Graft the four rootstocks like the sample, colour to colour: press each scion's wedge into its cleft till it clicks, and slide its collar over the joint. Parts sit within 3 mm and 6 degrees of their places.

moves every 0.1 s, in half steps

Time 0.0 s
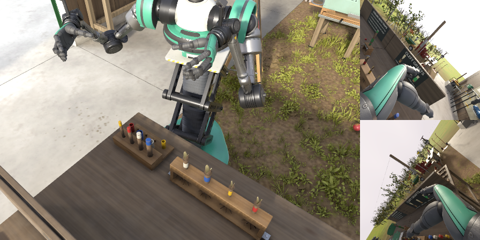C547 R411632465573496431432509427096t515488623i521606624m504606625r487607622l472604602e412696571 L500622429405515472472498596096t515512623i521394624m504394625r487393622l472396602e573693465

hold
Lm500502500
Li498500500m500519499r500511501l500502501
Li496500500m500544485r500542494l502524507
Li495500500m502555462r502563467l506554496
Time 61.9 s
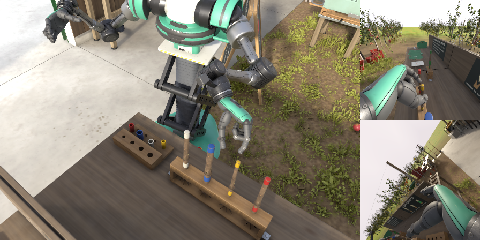C547 R393632493566496425425509434096t515488623i521606624m504606625r487607622l472604602e404696598 L536656372484577438413518545022t515479625i514428625m506456574r490460566l479461559e575665466

L487504577504506501500i501499500e537508516
L476538581505506503500
L467560579505506503500
L464568573507508503500
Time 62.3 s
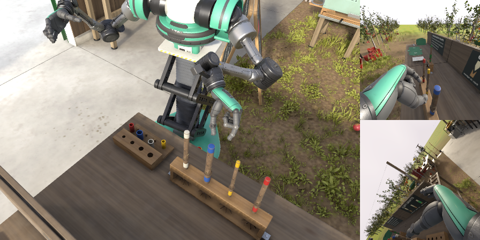C547 R393632493566496425425509434096t515488623i521606624m504606625r487607622l472604602e404696598 L530663390479578441415515550023t515479625i515427625m506456574r490460566l479461559e582669470

L462572570507510503500
L459574568509508503500
L457574567509508503500e507526517
L454574563507510503500
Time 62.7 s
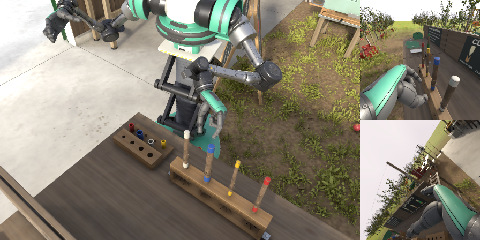C547 R393632494566496425425509434096t515488623i521606624m504606625r487607622l472604602e404696598 L522676403475580446418512555023t515479625i515427625m506456574r490460566l479461559e585675474

L454572563507510503500
L452572563507510505500
L450568562507508505500
L448568560507508503500
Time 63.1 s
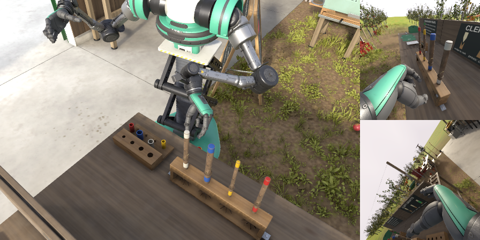C547 R393632493566496425425509434096t515488623i521606624m504606625r487607622l472604602e404696598 L512692416469581451421507561023t515479625i515427625m506456574r490460566l479461559e584682478

L445566558507510503500e477530510
L443564559507510503500e475530510
L441562559507508503500e468534512
L441560555505506503500e462536513
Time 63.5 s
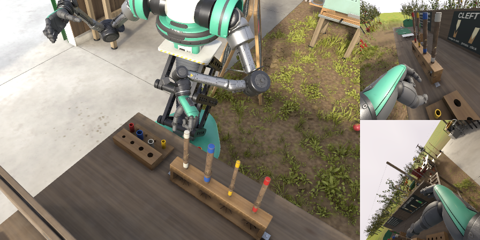C547 R393632493566496425425509434096t515488623i521606624m504606625r487607622l472604602e404695598 L498707430464583457426502567023t515479625i515427625m506456574r490460566l479461559e578689480

L445554544502506502500e461530511
L451546533502506502500e465524508
L462534517
L474524503502502502500
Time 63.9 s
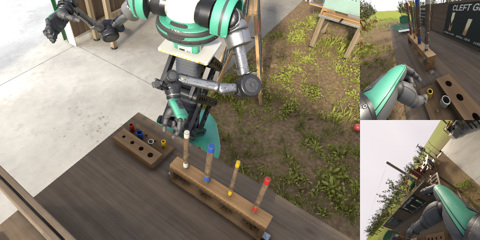C547 R393632493566496425425509434096t515488623i521606624m504606625r487607622l472604602e404696598 L488716436462583459428501569023t515479625i515427625m506456574r490460566l479461559e571695482

L485514497
L494508499
hold
L500500500
hold
L500500500
hold
L500500500
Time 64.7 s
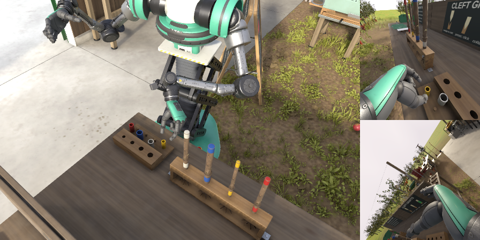C547 R393632493566496425425509434096t515488623i521606624m504606625r487607622l472604602e404696598 L486718435462583460428500569023t515479625i515427625m506456574r490460566l479461559e569696482

L498502498t501496500i500502500
L492512487t501494500i500504501
L484522478t500494500i500504500
L487528482t500495500i500505500
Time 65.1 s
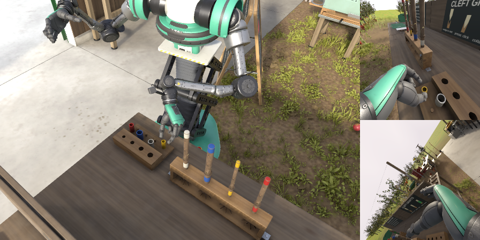C547 R393632493566496425425509434096t515488623i521606624m504606625r487607622l472604602e404696598 L484721432462583460428500569015t515473625i515431626m506456574r490460566l479461559e567696483

L490526490t500495500i500506500
L497520496t500495500i500505500
L500512500t500495500i500505500
L502506500502500500500t499495500i500506500
